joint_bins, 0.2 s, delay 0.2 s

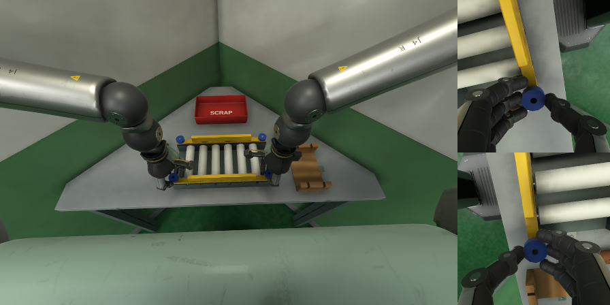R joints 117 30 -127 137 -58 0 -168, 356 -148 103, 0 0 -100, 100 -4 0, 25, tips 0 -20 145, 23 12 145, 0 23 148, -23 14 145. L joints 106 40 -115 138 -72 -2 167, 354 173 105, 0 0 -100, -95 30 0, 25, tips 0 22 145, 23 -16 146, 0 -21 147, -23 -15 146. Torso joints 774. Base. Head -2 59. Camera 122 -2 635, 52 -2 -86, -3 -100 0

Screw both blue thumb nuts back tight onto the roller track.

128 128 128 128 128 128 128 21 128 124 130 128 130 129 128 131 129 128 131 129 130 128 129 129 127 130 129 21 128 128 128 128 128 128 128 128 128 128 128 128 128 128 128 128 128 128
